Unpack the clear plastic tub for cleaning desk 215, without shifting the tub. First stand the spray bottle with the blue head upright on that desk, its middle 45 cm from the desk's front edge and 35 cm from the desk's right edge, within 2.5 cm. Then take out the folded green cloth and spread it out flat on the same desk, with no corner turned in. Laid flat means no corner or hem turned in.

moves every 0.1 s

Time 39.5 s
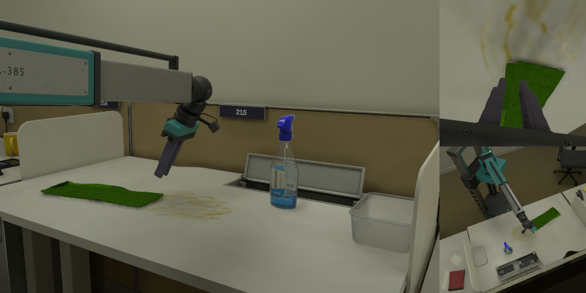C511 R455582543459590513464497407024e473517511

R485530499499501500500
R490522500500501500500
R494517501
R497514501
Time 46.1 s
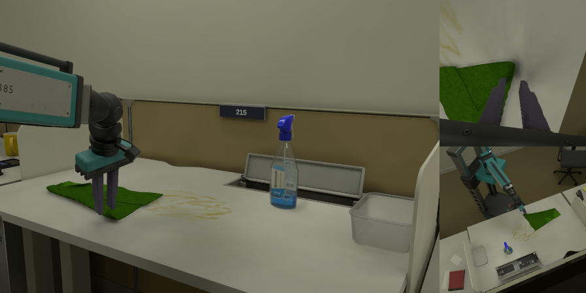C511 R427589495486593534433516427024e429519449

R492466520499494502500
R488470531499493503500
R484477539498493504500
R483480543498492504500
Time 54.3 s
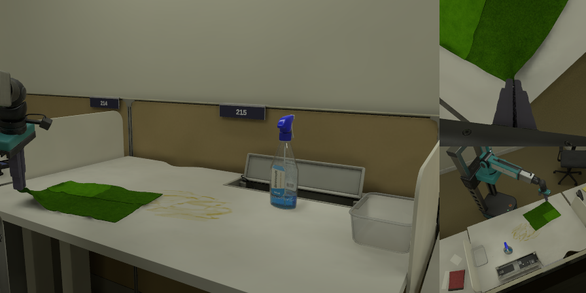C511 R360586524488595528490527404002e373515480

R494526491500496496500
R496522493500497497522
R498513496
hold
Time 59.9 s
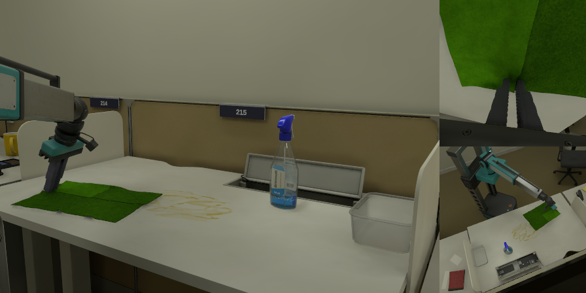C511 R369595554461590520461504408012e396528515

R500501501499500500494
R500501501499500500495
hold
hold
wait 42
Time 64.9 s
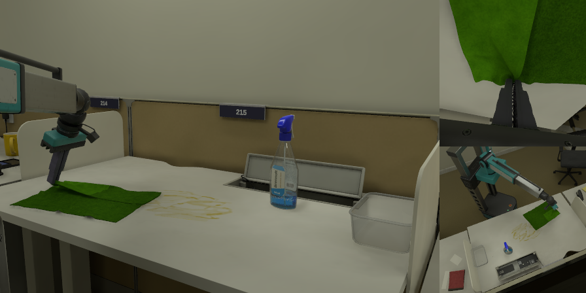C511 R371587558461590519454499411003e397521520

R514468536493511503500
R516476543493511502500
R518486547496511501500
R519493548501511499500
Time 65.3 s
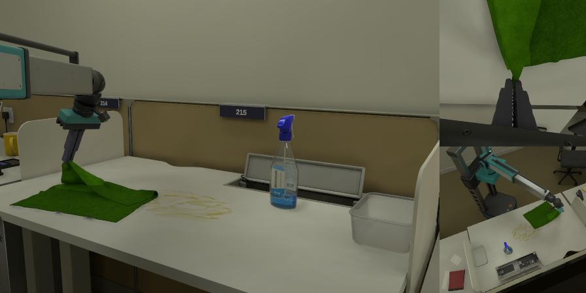C511 R378576575461591517440489420003e403512538

R518500544507511497500
R516505542512511495500
R515512538515510494500
R513518534516509494500
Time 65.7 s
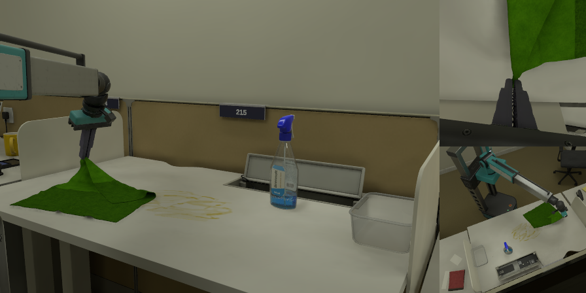C511 R385579593471589535429504430003e404515544

R511523526514507496500
R507526519510504499500
R505526512507503500500
R504522508506502500521
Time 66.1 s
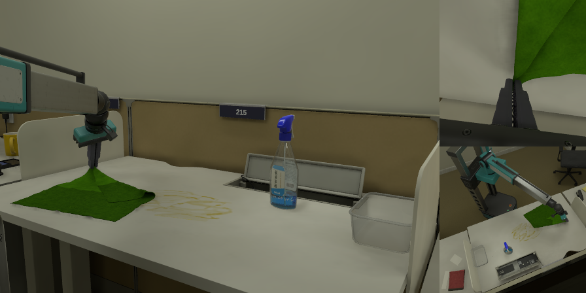C511 R389589602476583550424516437003e404527542

R502513503
hold
hold
hold
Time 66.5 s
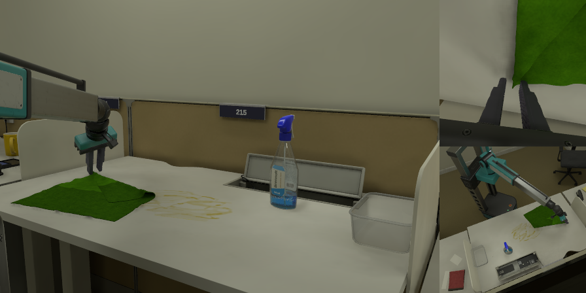C511 R389592603477582553423518438024e404531541

hold
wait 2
R501490499499499500500
R503479496499498500500
R510470487498496500500
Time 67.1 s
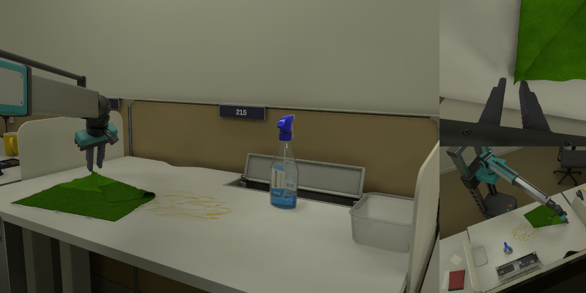C511 R389590603476582552424518438024e405527541

R517468477497494500500
R525475467496493499500
R530483461496493499500
R531487458496493500500
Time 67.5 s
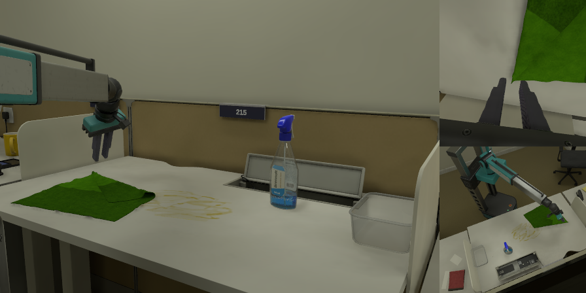C511 R399577589472585546431515430024e416516533

R532487458496493500500
R532487458497493500500
R532488458497493499500
R532488458496493499500
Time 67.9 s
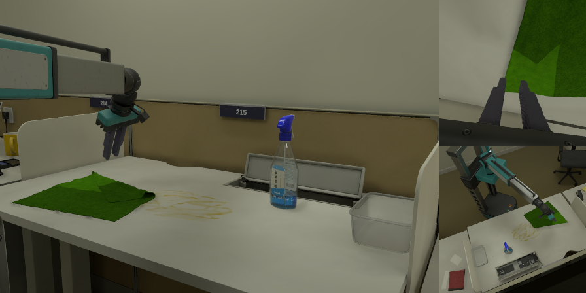C511 R413572571468587539438512422024e430510519

R532487459495493499500
R532487459496493499500
R532487458496493500500
R532488457496494500500
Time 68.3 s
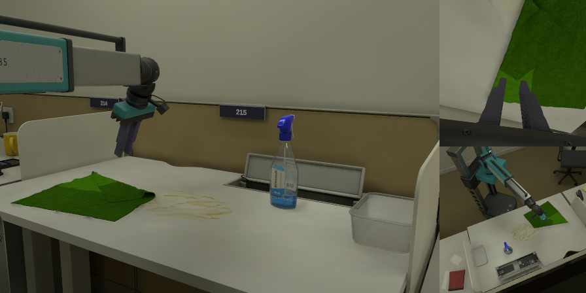C511 R427566553466589530447508416024e443504508

R532487458496494499500
R532487458496493499500
R532487458496493499497
R532488459496493499500
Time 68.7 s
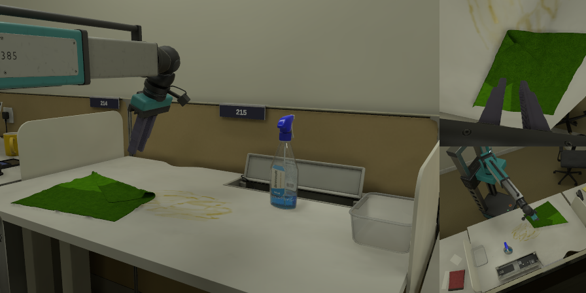C511 R441561535464591522455504411024e456498496

R530488461496493499500
R524490469496495500500
R517494478497497500500
R509497489
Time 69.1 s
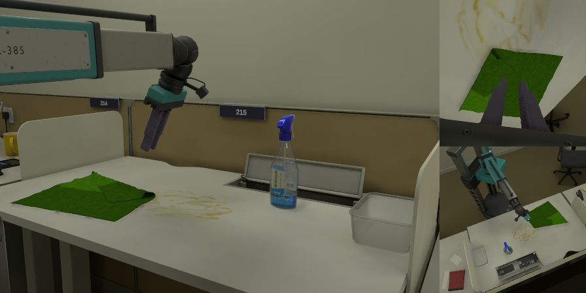C511 R451557521463592516462500407021e466494488

hold
R500500500500499500500
hold
hold
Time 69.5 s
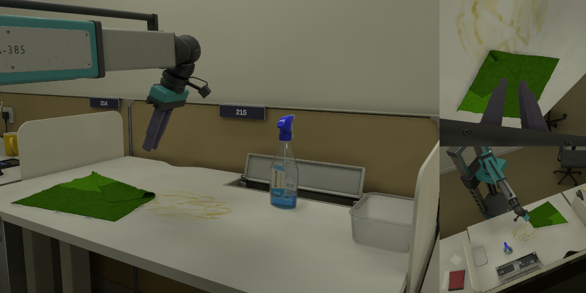C511 R452556520463592515463500407021e466493488

R494505502500504500500
R488512505500508500500
R480519508500512499500
R475525511501516499500
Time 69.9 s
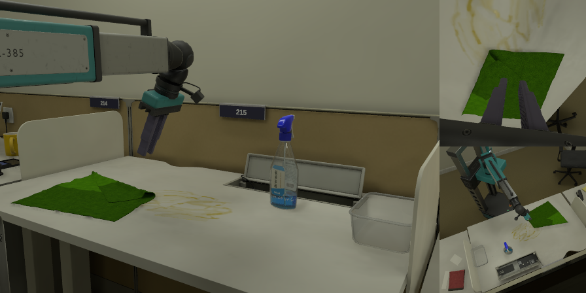C511 R447561522465592519454500411021e461497487

R473527512501518500500
R473528512501518500500
R473528512501518499500
R473528511501518499500
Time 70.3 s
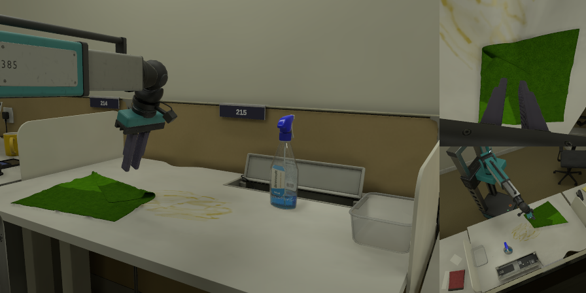C511 R437572527471592527434501425021e446508484

R473527511501518500500
R473528511501518500500
R475527511501518499500
R477525509501516499500
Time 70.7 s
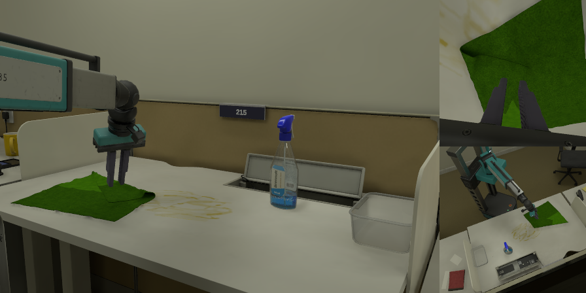C511 R424585532481591536415503448021e430518483

R483521507501511500500
R490518505500506500500
R496516504
R498514504
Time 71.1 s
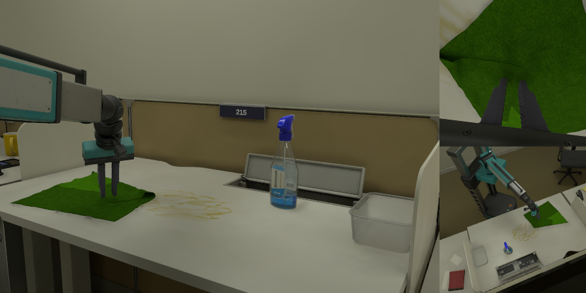C511 R419593534486591538409504458021e423525484

R499509502
hold
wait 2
R500501500500500500490
R500501500500500500490
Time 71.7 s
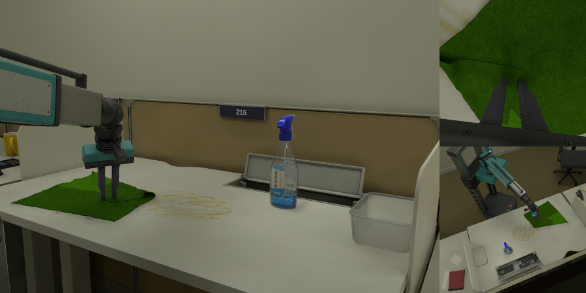C511 R419595535486591538409504458021e423527484

R500501500500500500490
hold
R500501500500500500491
R500501500500500500494
R500501500500500500494
R500501500499500500494
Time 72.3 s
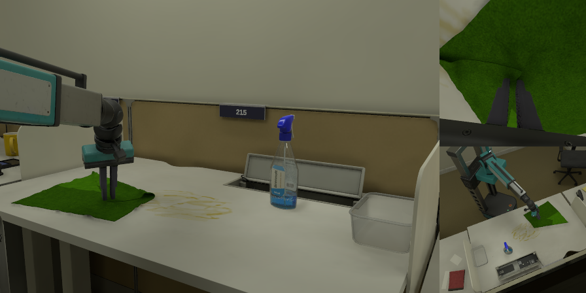C511 R419595535486591539409504458012e423527484

hold
hold
hold
hold
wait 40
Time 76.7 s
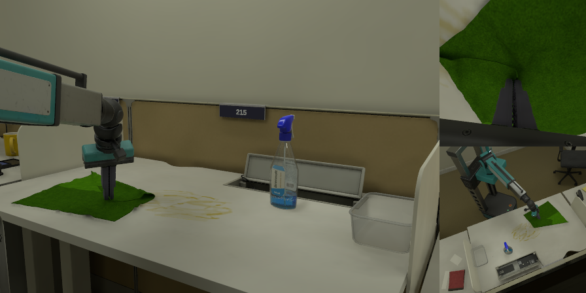C511 R419595535486591538409504458003e423527485

R502491502499500502500
R506479505498500503500
R511468511497498504495
R515464516497495505500
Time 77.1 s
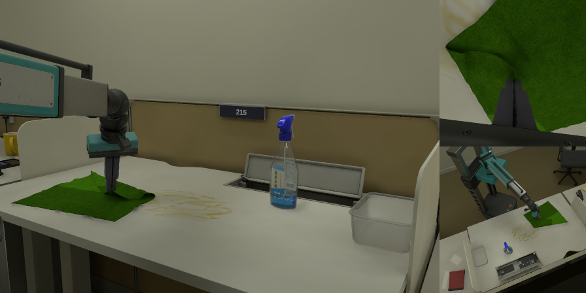C511 R421587537482592536410499457002e427520488

R520468522496489505500
R523475525496484505500
R525483526497483506500
R524488525497483506500
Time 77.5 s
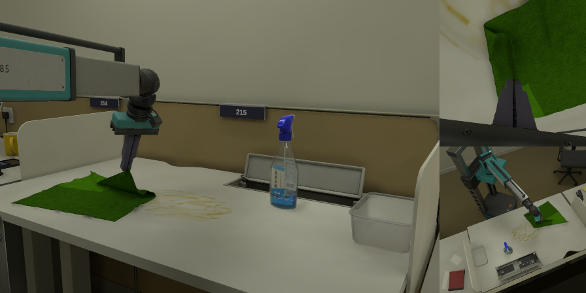C511 R431576547469591526421490440002e444511506

R523493525498483505500
R523496525500483503500
R523499524503483499500
R522501522507484495500
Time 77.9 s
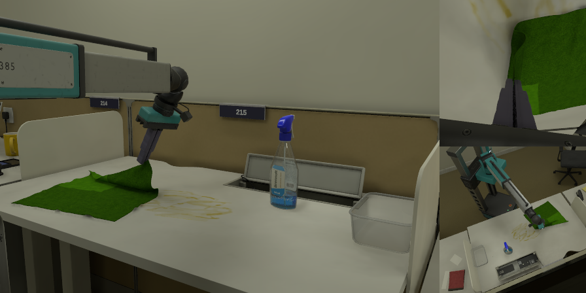C511 R441574558460590516439487422002e460510523

R520504521509485493500
R519507520509486493500
R518510518509487491500
R517512517510488489500
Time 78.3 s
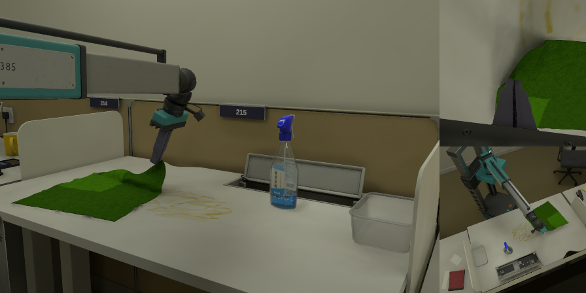C511 R449577567466592520457503410002e464511529

R514513515511489489500
R512516512510491489500
R511522511507493490500
R510527510505494491500
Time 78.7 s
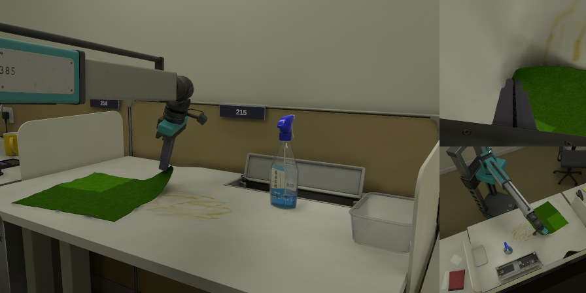C511 R455584572477593528472521406002e462517529

R508527508503496492500
R505523506503497494522
R502513503
hold
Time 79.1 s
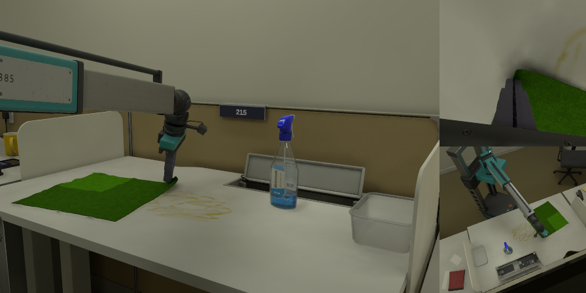C511 R457593575483594531478527406002e460525530

R500500500500500499500
hold
hold
hold
hold
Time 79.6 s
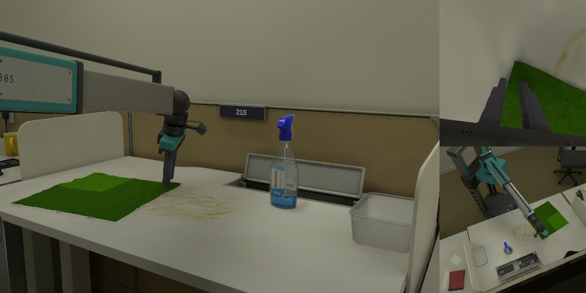C511 R457593575484594531479527406024e459525530

R501489499499501501500
R502476497498501501509
R503462490498501502500
R503453482497501503525
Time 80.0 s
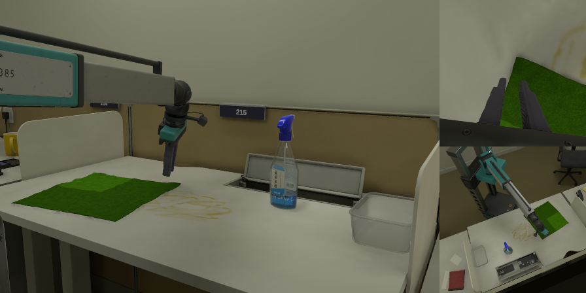C511 R458584573483594529477525406025e461516529

R502451473496502504500
R501453468495503504519
R500454466495503504500
R500454466495502504515
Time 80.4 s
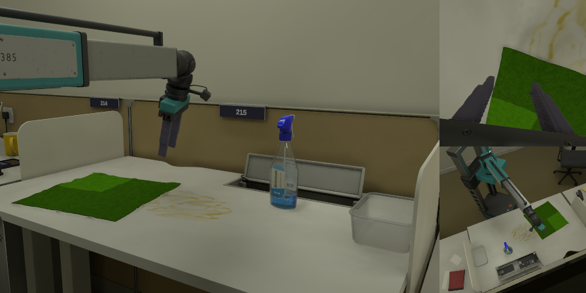C511 R458564560479595524472518406065e464498520

R500455466495502504500
R500455466495502504516
R500454466495502505500
R500454466495502505515
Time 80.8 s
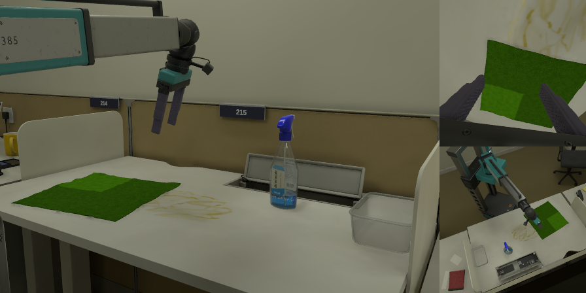C511 R458544545474595518469510406097e466480510

R501455467495502504500
R500457468495502504507
R500465474496502503500
R500475482497501502500
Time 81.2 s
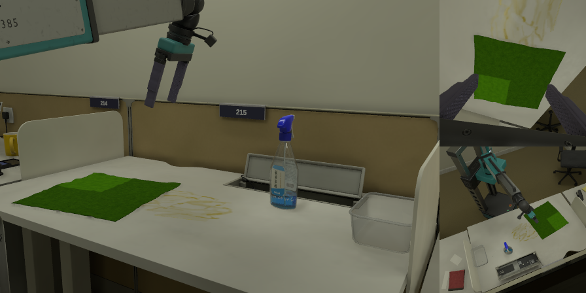C511 R458526532469594514465502406120e469465501

R500487491
R500496497499500501500
hold
hold
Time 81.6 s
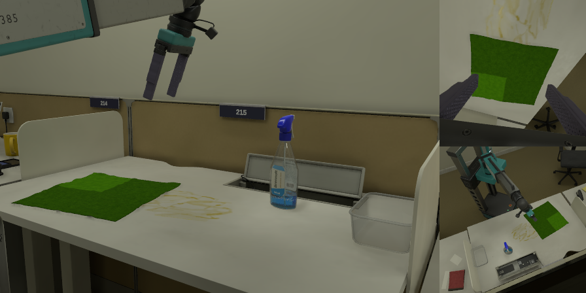C511 R458523529468594512465500406120e470462499

hold
hold
hold
hold
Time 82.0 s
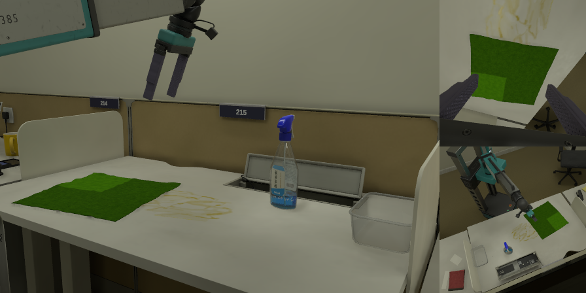C511 R458523529468594512465500406120e470462499

hold
hold
hold
hold
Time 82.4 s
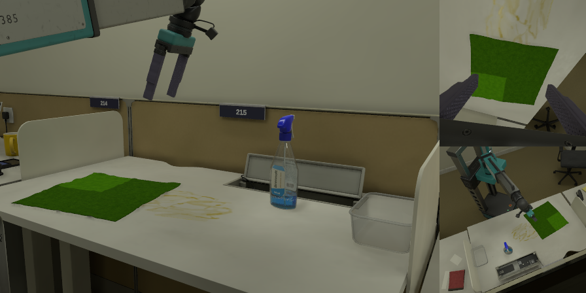C511 R458523529468594512465500406120e470462499

done
